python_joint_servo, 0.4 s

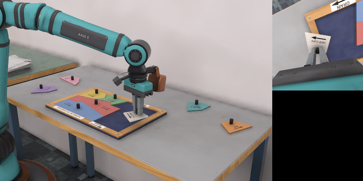R joints 72 6 102 0 72 -54, 258 -618 76, 0 -1 -100, 32 95 -1, 12. Camera -720 -1169 586, 81 46 -36, 50 -87 0
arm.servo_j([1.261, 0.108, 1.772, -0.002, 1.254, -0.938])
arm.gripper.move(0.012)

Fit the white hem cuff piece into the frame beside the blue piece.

arm.servo_j([1.229, -0.041, 1.955, 0.007, 1.229, -1.271])
arm.gripper.move(0.000)
